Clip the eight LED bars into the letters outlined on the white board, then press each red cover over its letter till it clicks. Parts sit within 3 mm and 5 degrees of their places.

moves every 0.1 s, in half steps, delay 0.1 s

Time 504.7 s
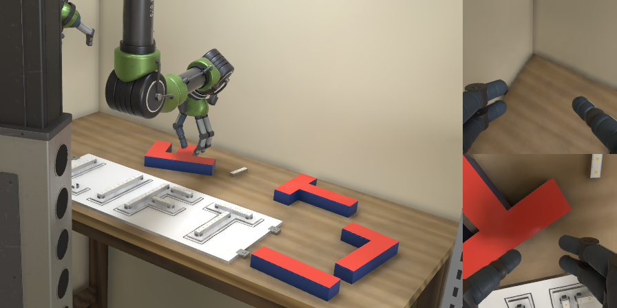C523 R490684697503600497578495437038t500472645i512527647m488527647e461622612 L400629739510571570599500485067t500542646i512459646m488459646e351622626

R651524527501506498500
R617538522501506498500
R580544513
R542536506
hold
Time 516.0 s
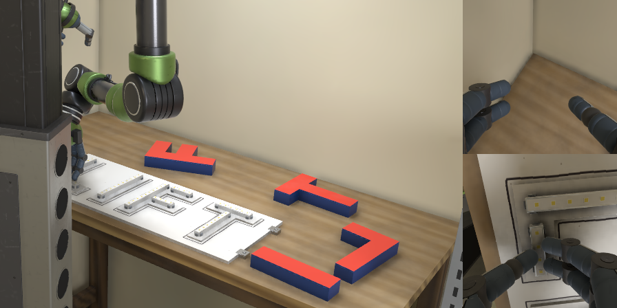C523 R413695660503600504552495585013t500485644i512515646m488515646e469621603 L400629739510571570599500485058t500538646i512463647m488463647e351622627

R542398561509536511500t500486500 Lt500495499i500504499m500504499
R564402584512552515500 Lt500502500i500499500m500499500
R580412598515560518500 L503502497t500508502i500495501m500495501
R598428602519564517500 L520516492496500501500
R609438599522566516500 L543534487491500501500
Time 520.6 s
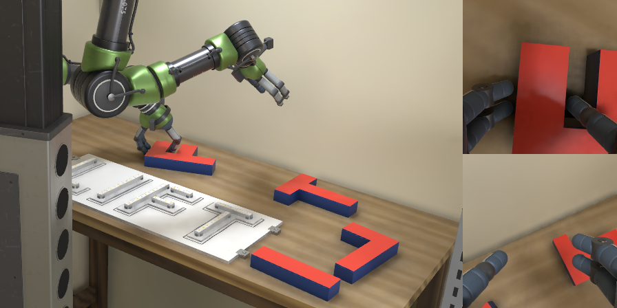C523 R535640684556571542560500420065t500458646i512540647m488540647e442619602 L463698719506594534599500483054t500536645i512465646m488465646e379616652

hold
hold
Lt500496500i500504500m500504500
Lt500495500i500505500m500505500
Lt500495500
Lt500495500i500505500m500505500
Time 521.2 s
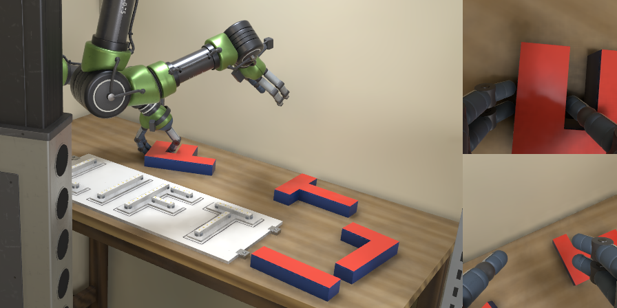C523 R535640684556571542560500420065t500458646i512540647m488540647e442619602 L463698719506594534599500483047t500532646i512468646m488468646e379616652

Lt500499500i500505500m500505500
Lt500501500i500500501m500501500
Lt500491498i500506499m500506499
Lt500481494i500512497m500512497
Lt500474491i500518494m500517495
Lm500518495
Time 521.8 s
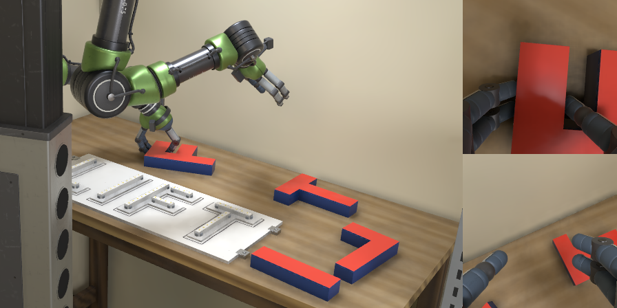C523 R535640684556571542560500420065t500458646i512540647m488540647e442619602 L463698719506594534599500483041t500529645i512471647m488471646e379616652

L499498497i500519494m500519494
Lm500519495
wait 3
L499470496500502500500
L499442491500506500500
L505418474500522500500
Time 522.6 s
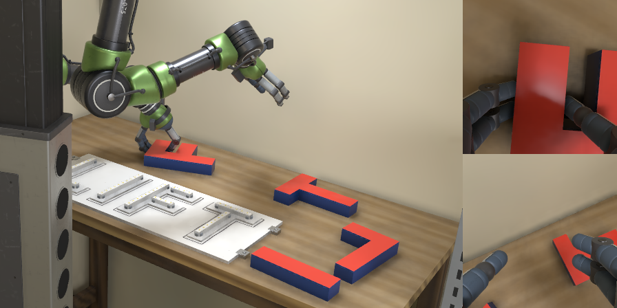C523 R535640684556571542560500420065t500458646i512540647m488540647e442619602 L463696719506594534598500483040t500528645i512471646m488471646e379616652

L509414456500538500500
L513428443500552500500
L516450436500560500500
L517472434500562500500
L517486432498564499500
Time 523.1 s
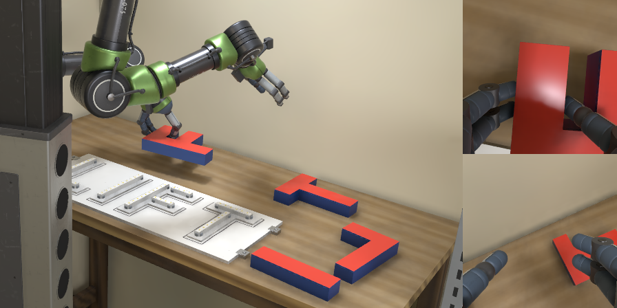C523 R535640684556571542560500420065t500458646i512540647m488540647e442619602 L466683710515594531589501455040t500528645i512471646m488471646e374618648

L517494432498564499500
L517496432498564499500
L519496433498564499500
L517498432498564499500
L519498433498564499500
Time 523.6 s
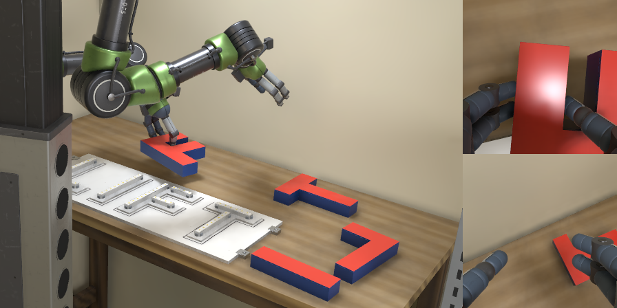C523 R535640684556571542560500420065t500458646i512540647m488540647e442619602 L470682696527594521561501421040t500528645i512471646m488471646e375618647

L519498433498564499500
L519498434498564499500
L517498432498564499500
L519498433498562499500
L519498433500562500500
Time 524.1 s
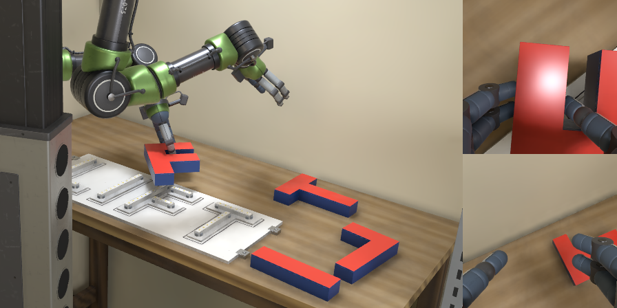C523 R535640684556571542560500420065t500458646i512540647m488540647e442619602 L474682683533594508521500402040t500528645i512471646m488471646e380616649

L519498433500564500500
L519498434499564502500
L519500433499564502500
L519506433499564502500
L519520433497562501500
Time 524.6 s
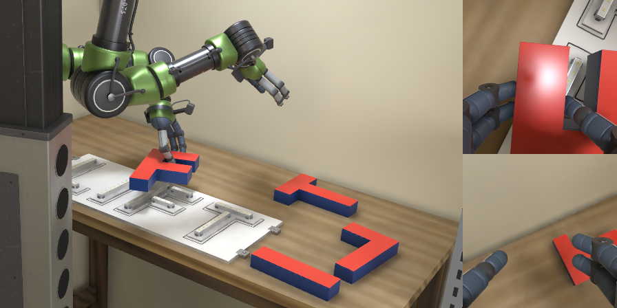C523 R535640684556571542560500420065t500458646i512540647m488540647e442619602 L479682669533594493478501403040t500528645i512471646m488471646e388613650

L518534436497558501500
L512550453498544499500
L506558470500528500500
L501546485500514500500
hold
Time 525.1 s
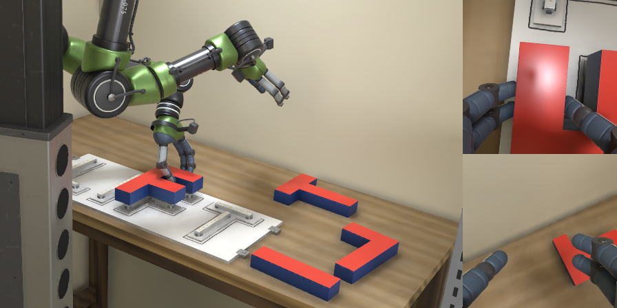C523 R535640684556571542560500420065t500458646i512540647m488540647e442619602 L482691659529594483448500415040t500528645i512471646m488471646e400606652

L497508497
hold
hold
L499500497501500503500t500473491i500522494m500523493
L501502498t500466485i500528490m500529489
L503506499501498503500t500465485i500529490m500530489
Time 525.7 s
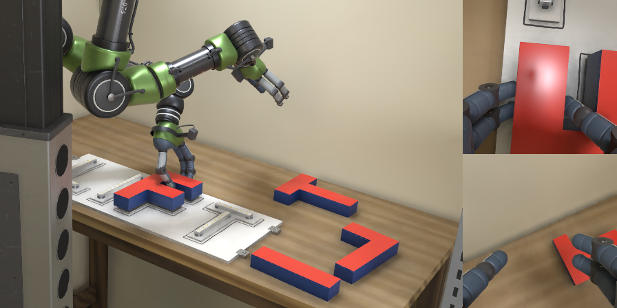C523 R535640684556571542560500420065t500458646i512540647m488540647e442619602 L482693659528594482447500416040t500528645i512471646m488471646e403604652

L501510498501498503500t500465484
L499512497
L497514497
L496520499i500530490
L498526499
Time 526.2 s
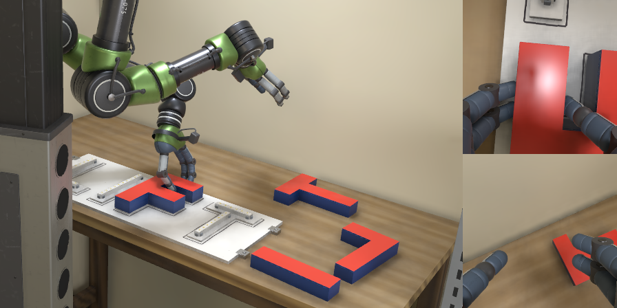C523 R535640684556571542560500420065t500458646i512540647m488540647e442619602 L482696659527595483447500415040t500528644i512471646m488471646e406602653

L496530499
L496536499
hold
Li500528491m500528491
R508504503 L493516495
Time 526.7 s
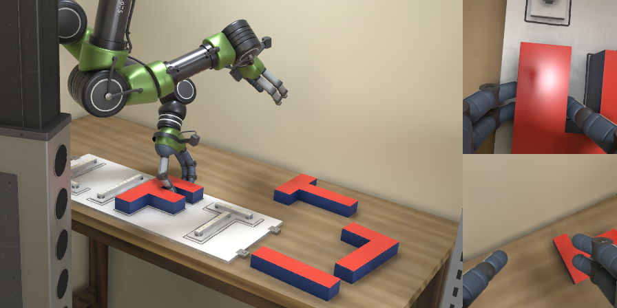C523 R534639683557571542560500420065t500458646i512540647m488540647e442619602 L483697659528594482447500415039t500529643i512473645m488473645e413595656

L491498495
L491496495
hold
hold
hold
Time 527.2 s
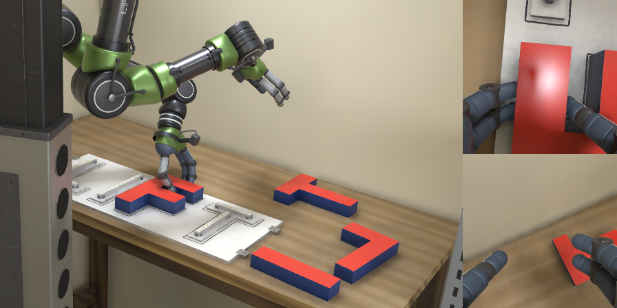C523 R536640684556571542560500420065t500458646i512540647m488540647e443620602 L483697659527595483447500415040t500529643i512473645m488473645e407601654

hold
hold
L496500499t500472490i500522493m500522493
L494498498t500490498i500508499m500508499
L494496498t500501500i500499500m500499500
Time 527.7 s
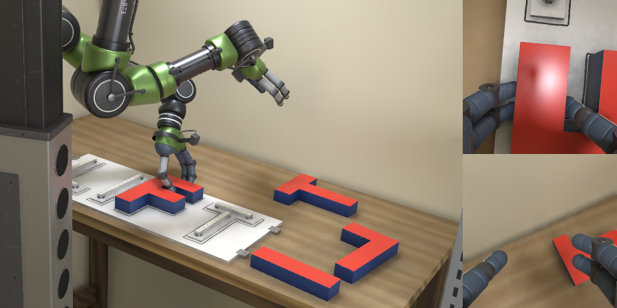C523 R535640684556571542560500420065t500458646i512540647m488540647e443619602 L483696659527595483447500415040t500529644i512472646m488472646e407601654

Lt500502500i500498500m500498500
Lt500503500i500497500m500497500
L497492497t500503500i500496500m500496500
L499474497t500506500i500493500m500493500
L497454497t500505501
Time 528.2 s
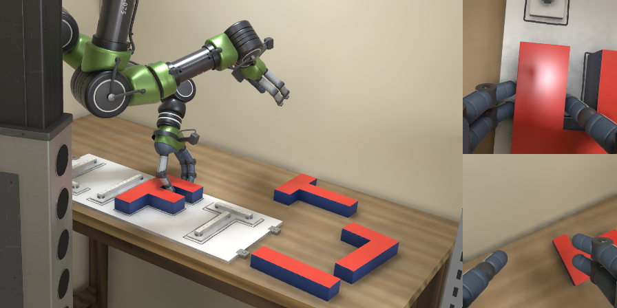C523 R535640684556571542560500420065t500458646i512540647m488540647e442619602 L482696659527595483447500415048t500533644i512468646m488468646e406602653

L493448491
L481456481
L466472465t500501501
L451486447
L440494435i500500501m500500501
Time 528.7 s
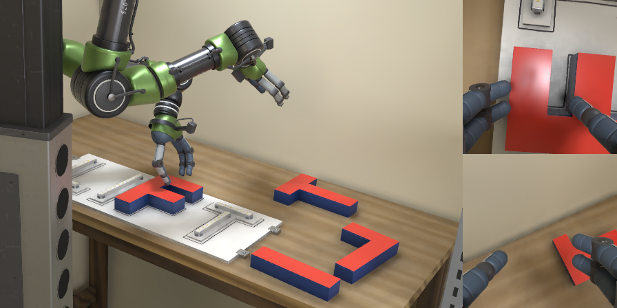C523 R535640684556571542560500420065t500458646i512540647m488540647e442619602 L479688656527595483447500415058t500538645i512463646m488463646e398608649

L433498430
L433502430
L436508433
L454512450
L472516471
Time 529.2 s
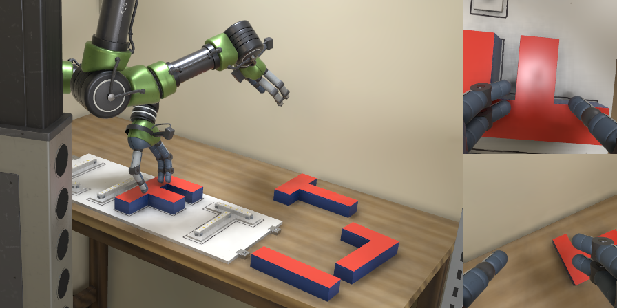C523 R535640684556571542560500420065t500458646i512540647m488540647e442619602 L467688642527595484447500415059t500538646i512463647m488463647e382617641

L488520487
L495524496
L497530497
L495534496
L493532495
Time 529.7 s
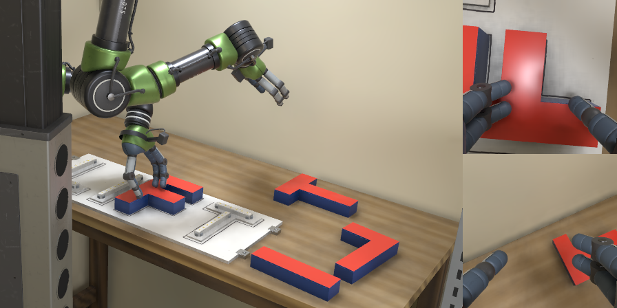C523 R535640684557571542560500420065t500458646i512540647m488540647e443619602 L465690641528595485447502415058t500538646i512463647m488464645e379618639

hold
Lm500498504
hold
Lm500497505
hold
L493524495t500504500i500496500m500492506
L493508495t500507500i500493500m500487506
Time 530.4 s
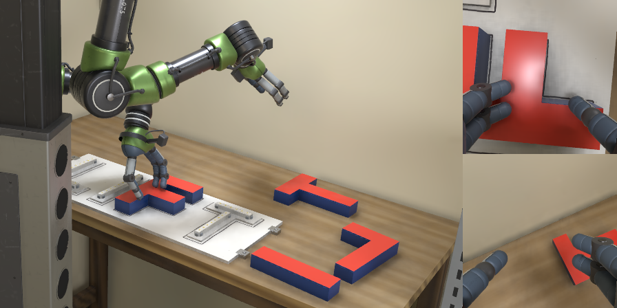C523 R535640684557571542560500420065t500458646i512540647m488540647e443619602 L466691640529595487447504415058t500538646i512463647m488464644e378618639

L495488496m500486506
L504470495489502500500m500485504
L523450495487504494500m500485502
L555428487482506479500m500495499
L579416479477508469500m500504498
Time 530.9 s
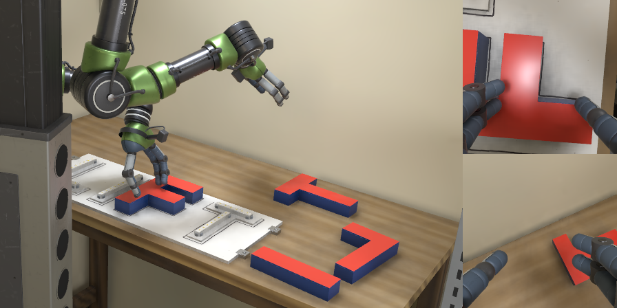C523 R535640684556571542560500420065t500458646i512540647m488540647e443620602 L466687640529594483447501415075t500545646i512457647m488451650e378618639

L600414473471508460500m500507497
L610418470469510455500
L598434475473508461500
L577450480479506469500
L547468487486504480500
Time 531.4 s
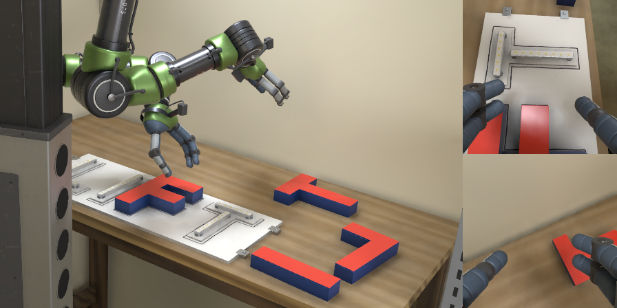C523 R535640684556571542560500420065t500458646i512540647m488540647e443619602 L485671634549580465442500419072t500545646i512456647m488456647e387615642

hold
hold
hold
hold
hold
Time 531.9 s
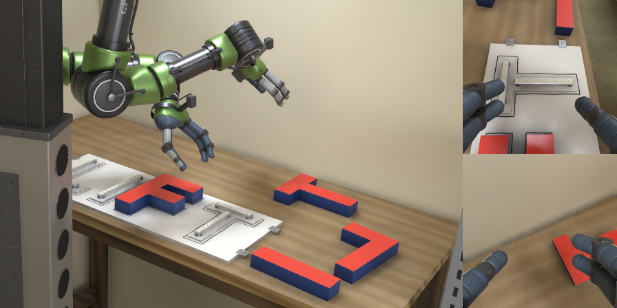C523 R535640684556571542560500420065t500458646i512540647m488540647e442619602 L492667633555573459441500420072t500545646i512456647m488456647e390613643

hold
B496495500
B490487500
B483478501
B477471501
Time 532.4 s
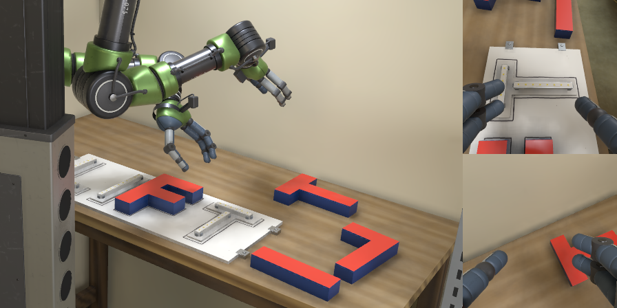C523 R537640682557571541560499420065t500458646i512540647m488540647e445619600 L494667631555573459441500420072t500545646i512456647m488456647e392613641

B471463500
B466457500
B463452501
B461450501
B460449501
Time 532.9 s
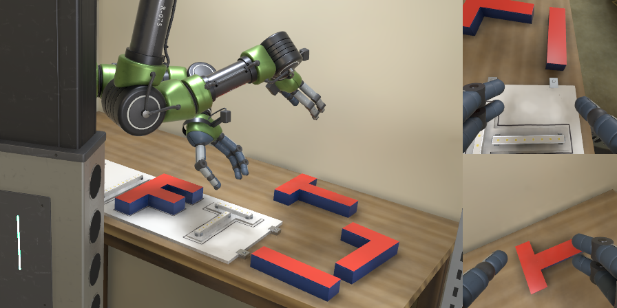C523 R558640660556571542560500420065t500458646i512540647m488540647e462619581 L514667609555573460441500419072t500545646i512456647m488456647e410613621

B460450501
B461451501
B464454500
B468459500
B473466500
